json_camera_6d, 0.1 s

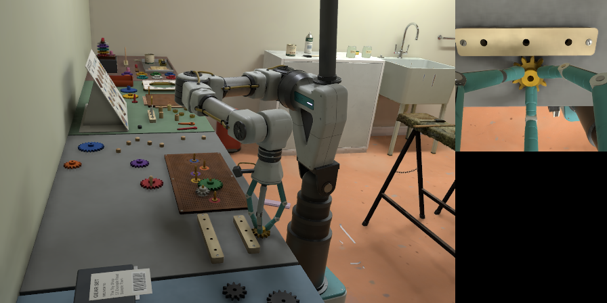R 92 205 1126, -7 92 37, 28 -34 90, 17, tips 0 -16 199, 13 7 200, -13 7 199. Base. Camera 625, 6 -93 -37
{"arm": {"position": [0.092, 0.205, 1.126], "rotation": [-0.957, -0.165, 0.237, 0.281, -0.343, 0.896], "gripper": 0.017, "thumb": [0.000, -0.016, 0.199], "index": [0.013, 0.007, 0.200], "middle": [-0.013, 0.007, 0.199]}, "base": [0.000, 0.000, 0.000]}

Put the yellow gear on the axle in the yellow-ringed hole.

{"arm": {"position": [0.092, 0.196, 1.123], "rotation": [-0.957, -0.165, 0.237, 0.281, -0.342, 0.896], "gripper": 0.002, "thumb": [0.000, -0.008, 0.197], "index": [0.003, 0.001, 0.196], "middle": [-0.003, 0.002, 0.196]}, "base": [0.000, 0.000, 0.000]}
